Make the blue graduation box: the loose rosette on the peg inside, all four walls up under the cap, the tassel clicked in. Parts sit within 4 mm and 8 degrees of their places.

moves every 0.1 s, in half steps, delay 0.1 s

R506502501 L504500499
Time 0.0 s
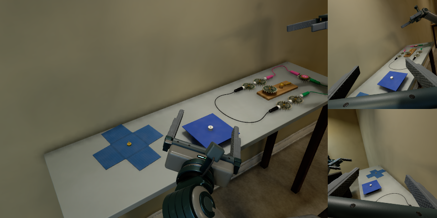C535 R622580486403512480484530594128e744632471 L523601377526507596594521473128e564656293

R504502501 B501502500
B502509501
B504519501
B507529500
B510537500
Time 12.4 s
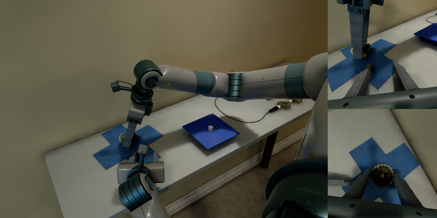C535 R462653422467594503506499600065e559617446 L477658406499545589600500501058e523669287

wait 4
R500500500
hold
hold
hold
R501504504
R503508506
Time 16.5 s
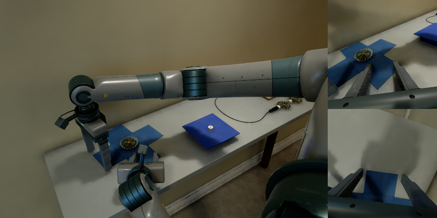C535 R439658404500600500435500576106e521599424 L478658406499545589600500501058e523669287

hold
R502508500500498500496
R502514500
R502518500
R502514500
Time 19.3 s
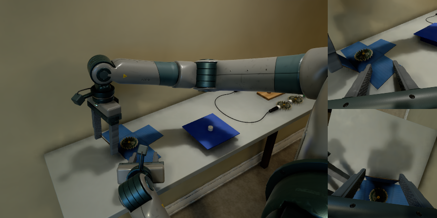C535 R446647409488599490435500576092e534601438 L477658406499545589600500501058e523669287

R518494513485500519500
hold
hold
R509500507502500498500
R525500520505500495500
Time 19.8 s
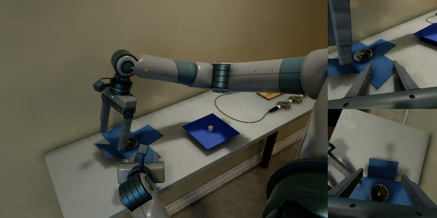C535 R450646413475595479435500576106e546606444 L478658406499545589600500501058e523669287

R549500541509500491500
R572500562512500486500
R591502577515500481500
R600502586517500479500
R603502589519500477500
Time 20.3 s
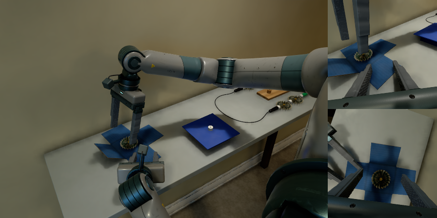C535 R460646422482597485435499576106e552604449 L478658406499545589600500501058e523669287

R605504591519500477500e558456546
R598520582517500479500
R581546568513500482500
R558564548510500486500
R530564526
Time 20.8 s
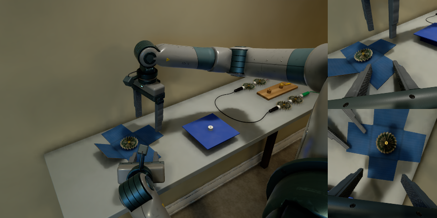C535 R481649440496600498435499576106e565598458 L478658406499545589600500501058e523668287

R514550510
hold
hold
hold
hold
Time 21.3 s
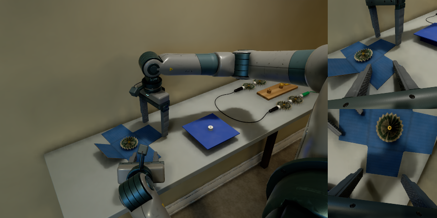C535 R485659443500600500435500576106e568601458 L478658406499545589600500501058e523668287

hold
hold
hold
R499500496
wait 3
R500504498500500500496
R500512498
R500514498
R500512498
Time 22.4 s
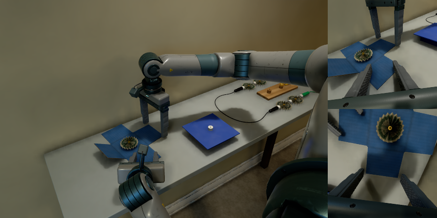C535 R485660443500600500435500576102e568602458 L478658406499545589600500501058e523668287

R500508498
R500504498500500500496
hold
R498502500500500500496
hold
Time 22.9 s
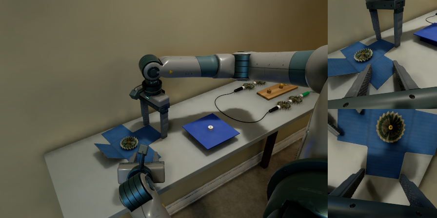C535 R485661443500600500435500576098e568602457 L478658406499545589600500501058e523668287

R500502498500500500496
R500502498
R500502498500500500496
hold
R500502498500500500496
R500496498
R500488498
R497474496
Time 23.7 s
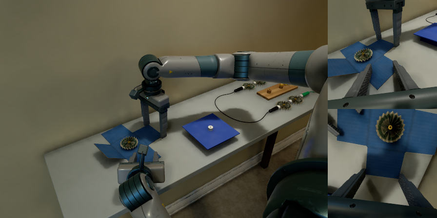C535 R485661443500600500435500576092e568602457 L478658406499545589600500501058e523668287

R493460493
R488452488
R481450481
R474450476504500497500e459466496
R469456470505500495500e446454494
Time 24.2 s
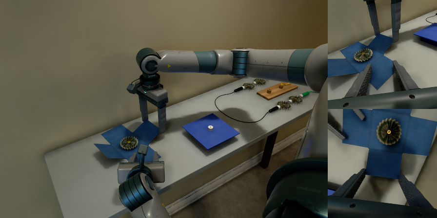C535 R484654442500600500435500576092e565599458 L478658406499545589600500501058e523668287

R465464469510500488500e434440490
R467472471514500486514e425438483
R477482479512500488500e441452485
hold
hold
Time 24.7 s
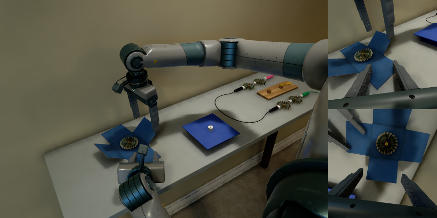C535 R477647436508599507435500576106e552588456 L478658406499545589600500501058e523669287

R502498498500504500503
R499498496498520502500e498486502
R497500494499542504504e501484504
R495500493497570507500
R495502491495592509505
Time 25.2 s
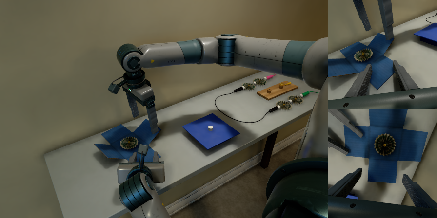C535 R477646436509599507443499582113e551585456 L478658406499545589600500501058e523668287

R493500491495604509500
R493500491496610511504
R491498491496610511500
R491500491496610511505
R491500491495608509500
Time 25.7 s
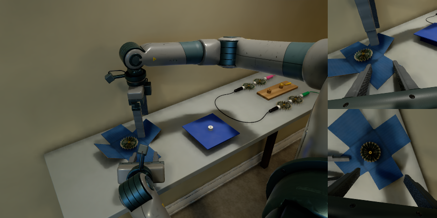C535 R475647434504600499512501599122e554589456 L478658406499545589600500501058e523668287

R491502493495602509500
R493516493495582507500
R495530497497560507500
R497542496499534504500
R500542498
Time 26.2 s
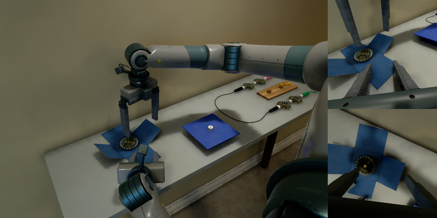C535 R474649433496600495571506570127e557594456 L478658406499545589600500501058e523668287

R500530498
hold
hold
hold
hold
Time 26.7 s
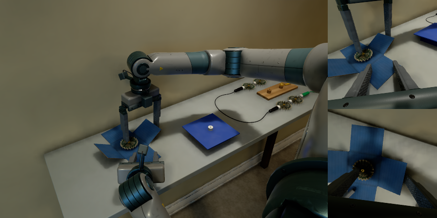C535 R473655433494600496576507565127e559598455 L478658406499545589600500501058e523668287

R495486495491500509500
R490474489484500517500
R483470484491500509500
R479472479503500495500
R469470470510500488500
R460468466510500488500
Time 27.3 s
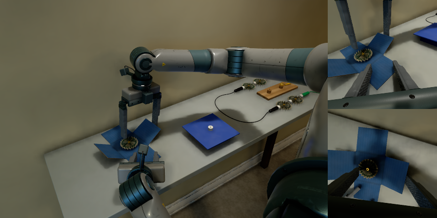C535 R471651431490599491575513564127e559597456 L478658407499545589600500501058e523668287

R455466460
R453470457
R451478455504500497500
R449490455505500495500
R451502457507500493500
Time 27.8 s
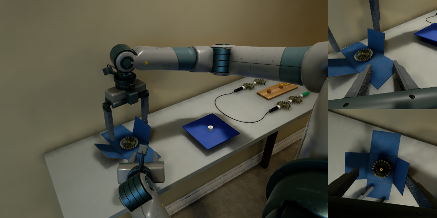C535 R462645423496600496576506565127e545592450 L478658406499545589600500501058e523668287

R455512460507500491500
R462518465507500493500
R471520472507500493500
R483520482512500488500
R491520491516500483500e449480459
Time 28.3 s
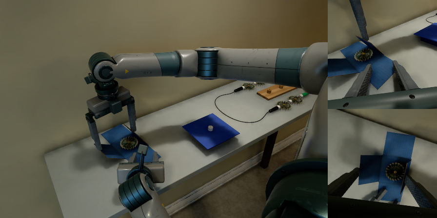C535 R453647415502600501576498565127e532591441 L477658406499545589600500501058e523668287

R495514497516500483500e456472466
R500508500512500488500e468472479
R507500505
R514492510500500500500
R521486515495500507500
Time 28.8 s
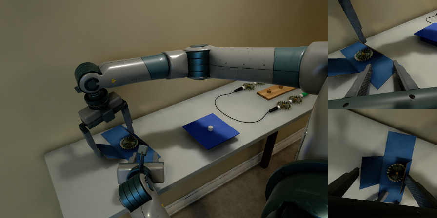C535 R452650415512599510575485564127e525586435 L477658406499545589600500501058e523669287

R523482519492500511500
R528482522490500512500
R530484526490500512500
R533496527489500510500
R533512527491500507500
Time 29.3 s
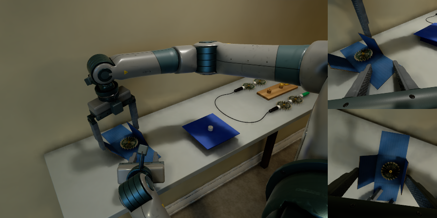C535 R457647419505600505576493565127e533586443 L478658406499545589600500501058e523669287

R528526522493500505500
R521532515
R511530508498500502500
R504526501
R502516500
